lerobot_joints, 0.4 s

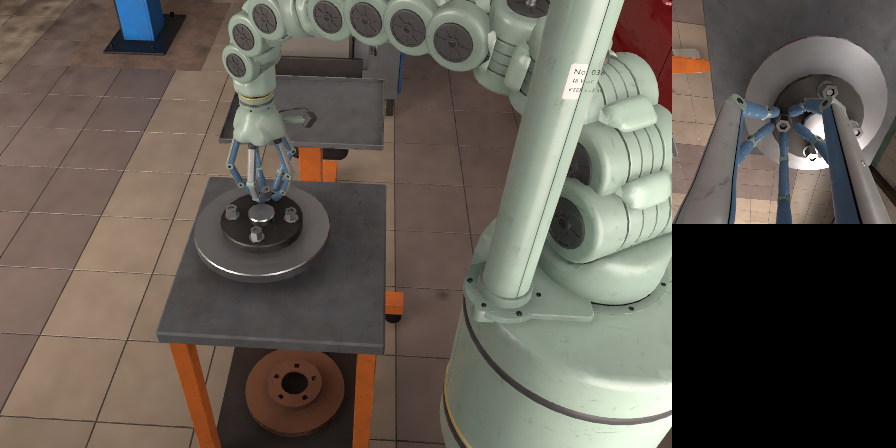R joints -28 27 -17 6 5 24 -73, 405 469 101, 0 -1 -100, -68 73 -1, 29, tips 0 -21 191, 20 -7 191, 12 17 190, -12 17 191, -20 -7 191. Torso joints 279. Camera -503 277 870, 73 4 -68, 7 -100 0
{"j1.pos": -27.9, "j2.pos": 27.0, "j3.pos": -16.7, "j4.pos": 6.5, "j5.pos": 4.8, "j6.pos": 24.0, "j7.pos": -73.3, "grip.pos": 16, "thumb_x.pos": 0.0, "thumb_y.pos": -21.3, "thumb_z.pos": 191.2, "index_x.pos": 20.3, "index_y.pos": -6.6, "index_z.pos": 191.1, "middle_x.pos": 12.2, "middle_y.pos": 16.8, "middle_z.pos": 190.5, "ring_x.pos": -12.2, "ring_y.pos": 16.8, "ring_z.pos": 190.9, "little_x.pos": -20.1, "little_y.pos": -6.5, "little_z.pos": 191.3, "t1.pos": 279.3}

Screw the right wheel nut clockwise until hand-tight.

{"j1.pos": -16.7, "j2.pos": 29.4, "j3.pos": -23.6, "j4.pos": 2.6, "j5.pos": 1.2, "j6.pos": 26.9, "j7.pos": -117.3, "grip.pos": 16, "thumb_x.pos": 0.0, "thumb_y.pos": -21.4, "thumb_z.pos": 191.0, "index_x.pos": 20.7, "index_y.pos": -6.6, "index_z.pos": 190.9, "middle_x.pos": 12.9, "middle_y.pos": 17.9, "middle_z.pos": 190.9, "ring_x.pos": -12.2, "ring_y.pos": 16.8, "ring_z.pos": 191.9, "little_x.pos": -20.2, "little_y.pos": -6.3, "little_z.pos": 191.3, "t1.pos": 279.3}
